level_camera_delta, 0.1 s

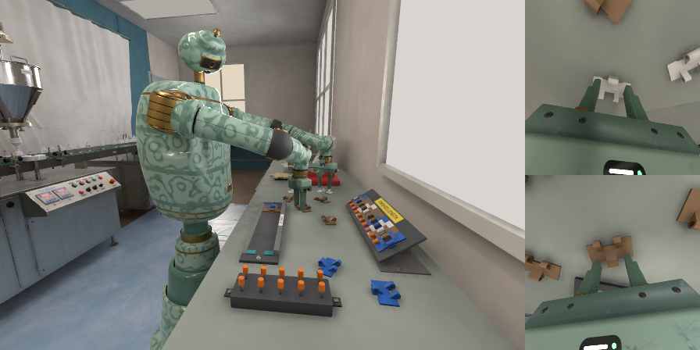R 150 343 975, 0 100 1, 33 1 -94, 42. L 312 325 1211, 0 100 0, -80 0 60, 42. Base. Camera 365, 0 21 98, 100 2 0

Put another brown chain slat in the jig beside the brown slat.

R501503500499500500469 L500500500 B500500500
